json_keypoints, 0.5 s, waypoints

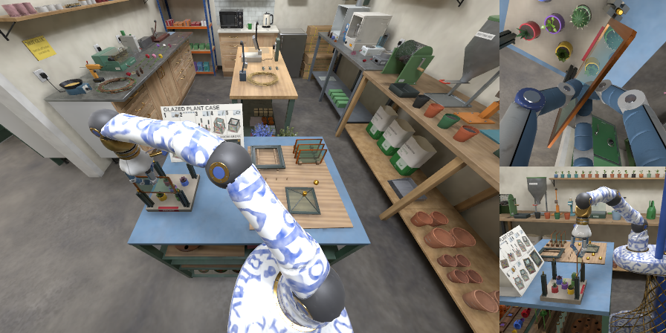R 381 513 1115, 6 6 -100, -100 0 -6, 0, tips 0 -9 147, 5 5 146, -6 5 145. Base. Head 0 49. Camera 18 151 1605, 66 0 -75, 0 -100 0
{"arm": {"points": [373.4, 505.5, 1234.7, 390.7, 513.2, 1115.8, 370.7, 513.2, 1114.6], "thumb": [0.0, -8.8, 146.9], "index": [5.3, 4.6, 145.9], "middle": [-5.6, 4.7, 145.2]}, "base": [0.0, 0.0, 0.000], "head": [0.000, 0.849]}

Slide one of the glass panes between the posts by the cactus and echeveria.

{"arm": {"points": [372.8, 513.0, 1175.4, 394.1, 514.6, 1056.5, 366.6, 514.6, 1054.8], "thumb": [0.0, 8.5, 137.1], "index": [-12.3, -7.5, 132.2], "middle": [11.5, -6.4, 133.3]}, "base": [0.1, 0.2, 0.000], "head": [-0.002, 0.849]}
